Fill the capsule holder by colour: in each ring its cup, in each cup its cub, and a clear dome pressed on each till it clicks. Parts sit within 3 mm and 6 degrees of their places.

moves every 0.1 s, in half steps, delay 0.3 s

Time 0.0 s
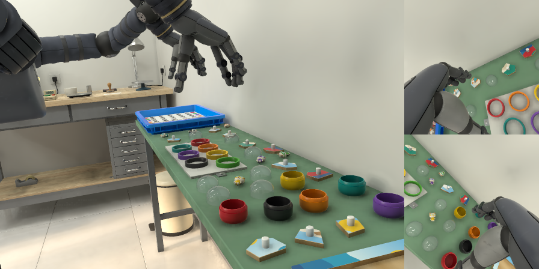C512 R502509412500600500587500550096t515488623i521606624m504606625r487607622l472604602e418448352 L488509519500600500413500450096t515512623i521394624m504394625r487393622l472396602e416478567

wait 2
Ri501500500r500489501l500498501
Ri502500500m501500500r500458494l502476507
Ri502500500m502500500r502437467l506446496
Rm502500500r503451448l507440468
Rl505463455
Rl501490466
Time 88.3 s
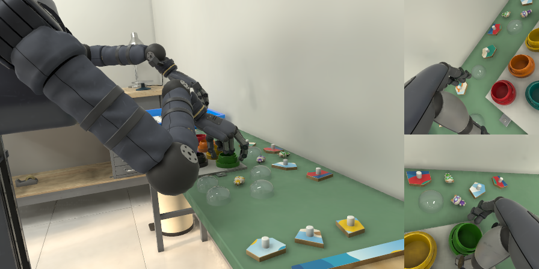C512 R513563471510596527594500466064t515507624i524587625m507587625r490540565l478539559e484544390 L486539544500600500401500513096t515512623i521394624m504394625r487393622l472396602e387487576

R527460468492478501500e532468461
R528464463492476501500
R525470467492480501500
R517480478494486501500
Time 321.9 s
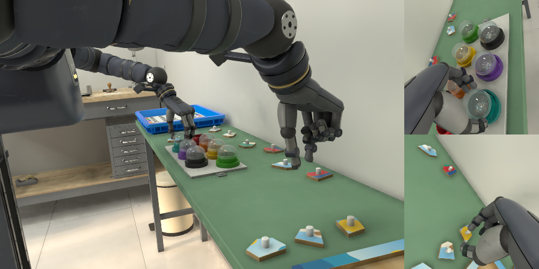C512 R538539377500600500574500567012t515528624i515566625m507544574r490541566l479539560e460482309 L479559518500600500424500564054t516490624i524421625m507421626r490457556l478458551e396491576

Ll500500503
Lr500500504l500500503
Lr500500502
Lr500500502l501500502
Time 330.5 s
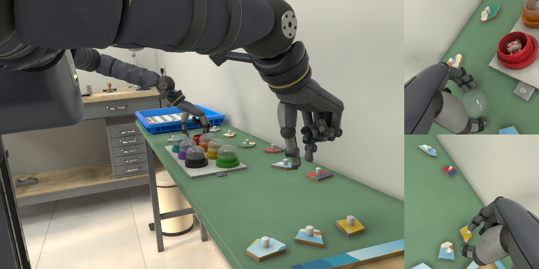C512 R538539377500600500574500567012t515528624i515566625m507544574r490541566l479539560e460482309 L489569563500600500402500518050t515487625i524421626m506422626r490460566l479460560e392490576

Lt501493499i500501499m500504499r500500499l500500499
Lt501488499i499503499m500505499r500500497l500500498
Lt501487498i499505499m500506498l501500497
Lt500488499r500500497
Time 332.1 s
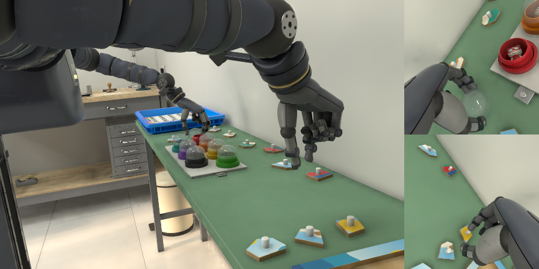C512 R538539377500600500574500567012t515528624i515566625m507544574r490541566l479539560e460482309 L490563561500600500402500517046t515486624i523425625m506424625r490459557l478458551e391489576

L518478413
L517494418r500498499
L513502430
L508506453e528504499
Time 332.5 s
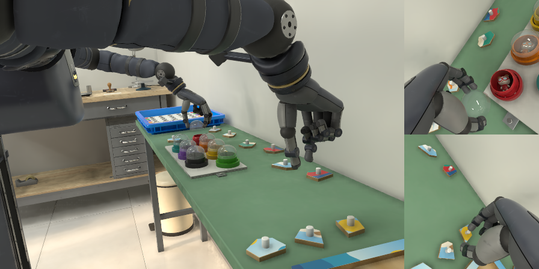C512 R538539377500600500574500567012t515528624i515566625m507544574r490541566l479539560e460482309 L492555545500600500402500517046t515486624i523425625m506424625r490458556l478458551e395489576

L504508478
L500506493
hold
hold
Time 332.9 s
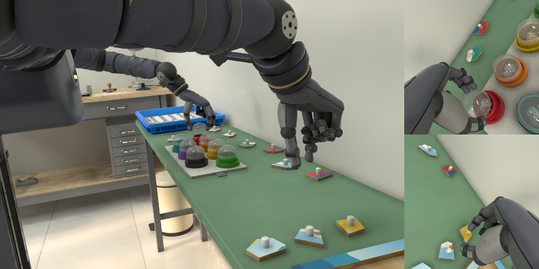C512 R538539377500600500574500567012t515528624i515566625m507544574r490541566l479539560e460482309 L494556534500600500402500517047t515486625i523425625m506424625r490457555l478458551e401491576

hold
L500506500
L498512499t500487498i500505499
L498514499
L498510499t500490499i500504500m500505499
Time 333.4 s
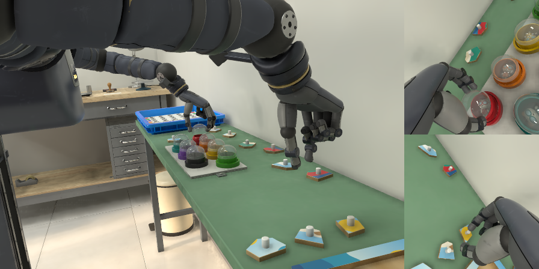C512 R538539377500600500574500567012t515528624i515566625m507544574r490541566l479539560e460482309 L494557534500600500402500517047t515486625i523425625m506424625r490457555l478458551e402491576

L500504500t500497500i500501500m500502500
Lt500501500i499499500m500499500
Lt500502500i499498500m500498500
Lt500503500i500497500m500497500
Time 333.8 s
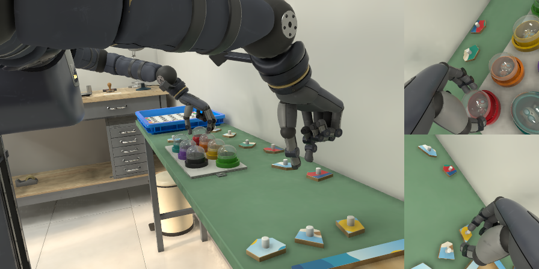C512 R538539377500600500574500567012t515528624i515566625m507544574r490541566l479539560e460482309 L494559534500600500402500517048t515487624i524424625m506423626r490457555l478458551e402492576

Lt500504500i500496500m500496500
Lt501502500i500494500m500495500r500502504l501502502
Ll501503503
Lr500502507l500502505
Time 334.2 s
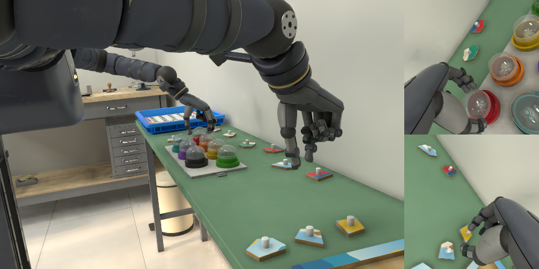C512 R538539377500600500574500567012t515528624i515566625m507544574r490541566l479539560e460482309 L494559534500600500402500517053t514490624i523422625m507420626r490457555l478458551e402492576

Lt500499500r500500504
Lr500500502l500500502
Lr500500502l501500502
hold
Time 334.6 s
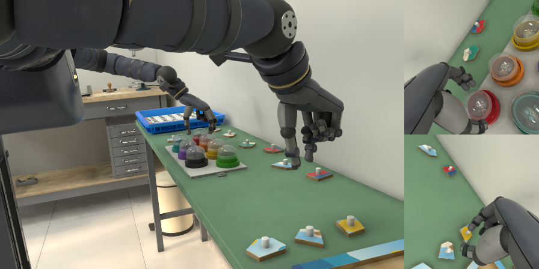C512 R538539377500600500574500567012t515528624i515566625m507544574r490541566l479539560e460482309 L494559534500600500402500518059t515491624i523417625m507416626r490459561l478461555e402492576

Lr500500502
L499502502r500500502l500500502
L499504502t500496500i500504500m500505500r500501502
L499504502t500495500i500505500
Lt500495500i500505500m500506500
Lt500496500i500505500m500506500
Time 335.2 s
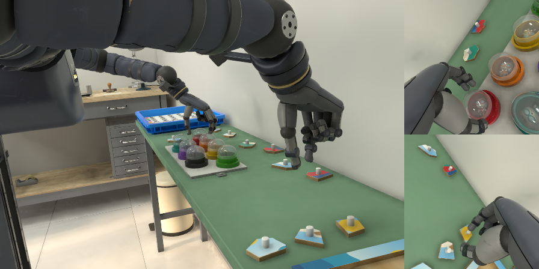C512 R538539377500600500574500567012t515528624i515566625m507544574r490541566l479539560e460482309 L494559534500600500402500517058t515490624i523417625m507416626r490459565l479461559e402492576

Lt500501500i500505500m500503500
Li500505500m500500499
Lt500496500i500501500m500503499
Lt501487498i500503499m500506498r500499498l500499498
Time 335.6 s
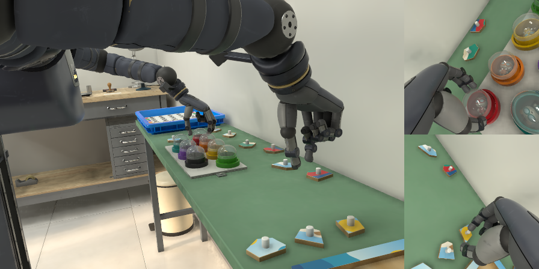C512 R538539377500600500574500567012t515528624i515566625m507544574r490541566l479539560e460482309 L494560534500600500402500517048t515486625i523423625m507423626r490460566l479461559e402492576

Lt501480497i499506499m500509498r500500497l501500497
Lt501480497i499508499m499510498r500500497l501499497
L500502500t501481497i499510499m499511498r500500497l501499497
L500506500m500512497r500500497
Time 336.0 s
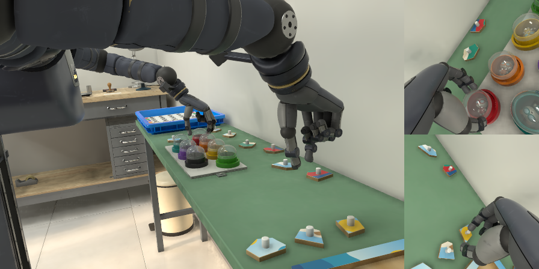C512 R538539377500600500574500567012t515528624i515566625m507544574r490541566l479539560e460482309 L494560534500600500402500517046t516485624i524424625m507424625r490459565l478461558e402492576

L500510500t501480496m500511497r500500497l500500498
L500516500r500500497l500500498
L499522502
L499524502r500499497l500499498
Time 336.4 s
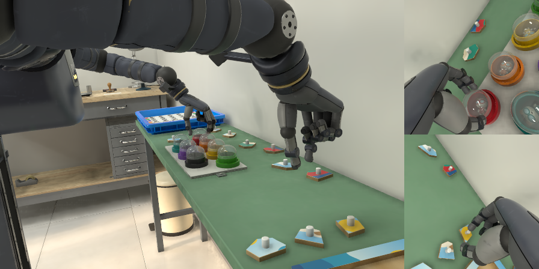C512 R538539377500600500574500567012t515528624i515566625m507544574r490541566l479539560e460482309 L494560534500600500402500518045t516485624i523425626m506425625r490460561l479460555e402492576

L499528502
hold
L498522503t501478497r499499499l500499499
L498514503
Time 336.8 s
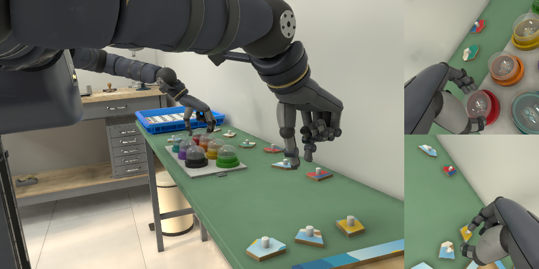C512 R537539376500600500574500567012t515528624i515566625m507544574r490541566l479539560e460482309 L494560534501600500402501518045t515486624i523426625m506426625r490459558l479459552e402492576

L496508502
L496500502r500499499
L497492500
L499490502
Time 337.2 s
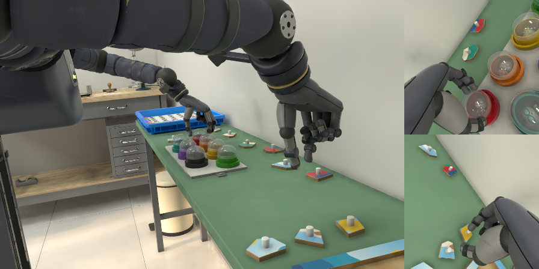C512 R537539376500600500574500567012t515528624i515566625m507544574r490541566l479539560e460482309 L494560534501600500402501518045t515486624i523426625m506426625r490458557l478458551e402492576

L500488500
hold
hold
hold
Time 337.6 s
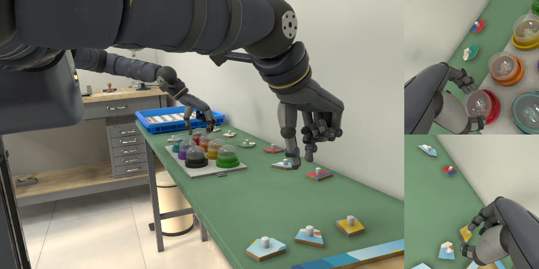C512 R538539377500600500574500567012t515528624i515566625m507544574r490541566l479539560e460482309 L494559534500600500402500517044t515485624i523426626m506425625r490457556l478458551e401492576

L500502500
L501504498
L501508498
L500510500t501485498i499507499m500508498
Lt500495500i500502500m500503500
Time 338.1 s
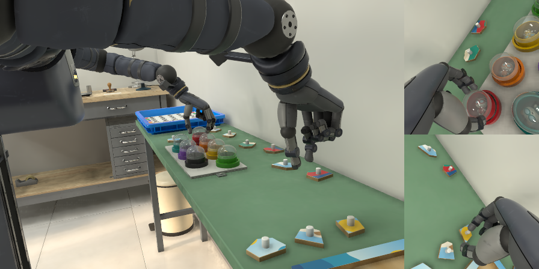C512 R538539377500600500574500567012t515528624i515566625m507544574r490541566l479539560e460482309 L494558534500600500402500517044t515485624i523426626m506425625r490457556l478458551e402492576

Lt500501500i500499500m500499500
L498502499t500502500i500498500m500498500
Lt500503500i500497500m500497500
Lt500504500i500496500m500496500
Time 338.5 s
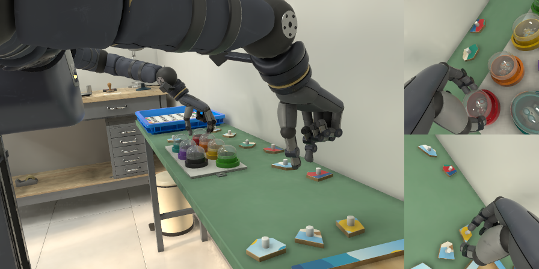C512 R538539377500600500574500567012t515528624i515566625m507544574r490541566l479539560e460482309 L494560534500600500402500518046t515486624i523425626m506424626r490457556l478458551e402492576

L500500500t500505500i500492500m500493500r500500503l501502503
Lt500502500m500495500r500501504l500501503
Li500496500r500502507l500502505
Lt500499500r500500504l500501503
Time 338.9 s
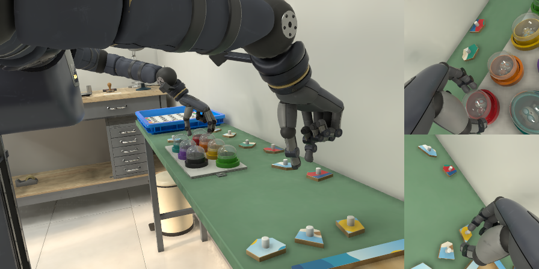C512 R538539377500600500574500567012t515528624i515566625m507544574r490541566l479539560e460482309 L494560534500600500402500518056t515491624i524420626m506419625r490458557l478459552e402492576

Lr500500503
L500494500r500500502l501500502
L498486503t500504500i500496500m500495500r500500502
L492470514500494500500t500513500i500487500m500486500r500500502
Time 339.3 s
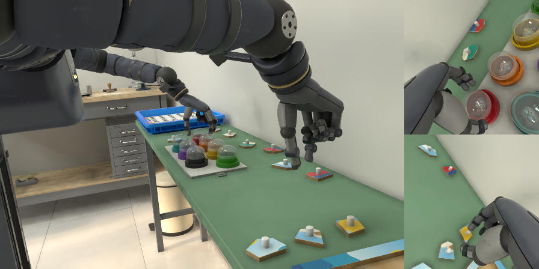C512 R538539377500600500574500567012t515528624i515566625m507544574r490541566l479539560e460482309 L494560534500600500402500517060t515491624i524416626m506416625r490459563l478460556e402492576

L487460528500486500500t500517500i500483500m500483500l500500502
L477456548500478500500r500501501
L467456563500470500500r500501501
L464456573500466500500
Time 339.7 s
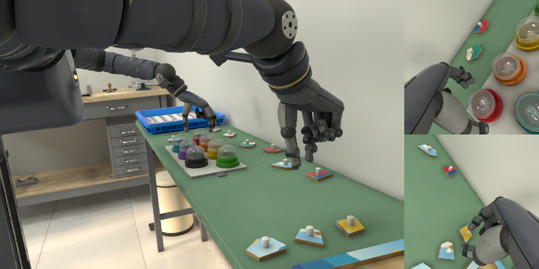C512 R538539377500600500574500567012t515528624i515566625m507544574r490541566l479539560e460482309 L493554537500600500401500513085t515503625i524403626m506404626r490459565l479460558e398490576

L464458573500466500500m500499500
L465460569500466500500
L468464566502468501500
L477472550502476501500
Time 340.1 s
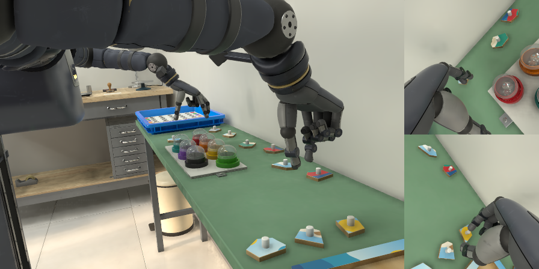C512 R538539377500600500574500567012t515528624i515566625m507544574r490541566l479539560e460482309 L486545551500600500401500489095t515508624i524398625m506398626r490460566l478460560e386485576

L486482532500486500500
L494492515500494500500
hold
hold
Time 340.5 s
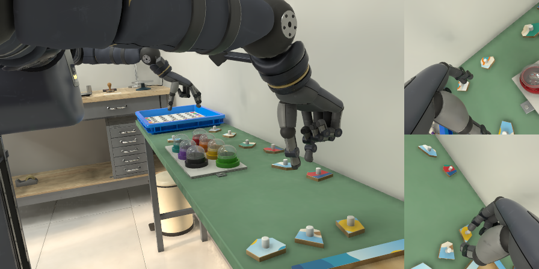C512 R538539377500600500574500567012t515528624i515566625m507544574r490541566l479539560e460482309 L480539562500600500404500471095t515508624i524398625m506398626r490460566l478460560e379483575

hold
hold
hold
L498500499
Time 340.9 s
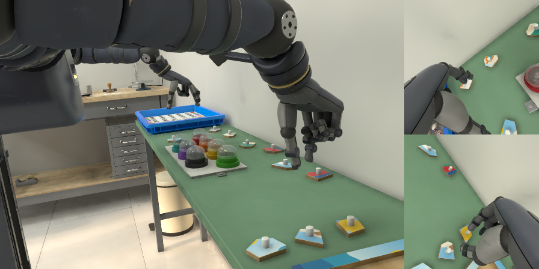C512 R538539377500600500574500567012t515528624i515566625m507544574r490541566l479539560e460482309 L480539563500600500404500471095t515508624i524398625m506398626r490460566l478460560e378483574

hold
hold
L500500500
hold
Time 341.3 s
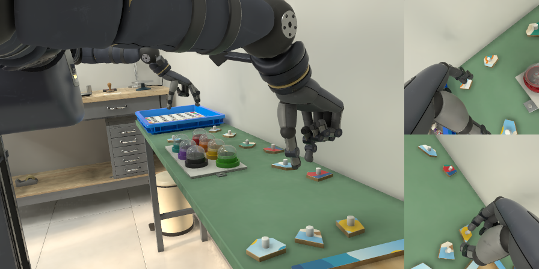C512 R538539377500600500574500567012t515528624i515566625m507544574r490541566l479539560e460482309 L480539563500600500404500471095t515508624i524398625m506398626r490460566l478460560e378483574

done
